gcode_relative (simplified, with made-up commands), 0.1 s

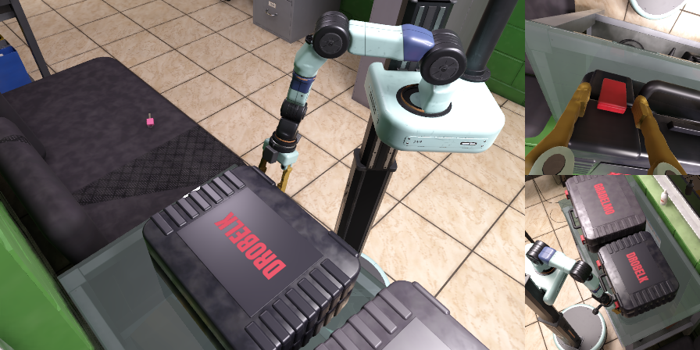R 66 -324 105, 20 -21 -96, 73 68 0, 64. Camera 774 -345 908, -68 0 -74, -3 100 2

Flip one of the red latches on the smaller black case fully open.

G91 G1 X0.0 Y0.0 Z0.0 A0.0 B0.0 C0.0 S29.0
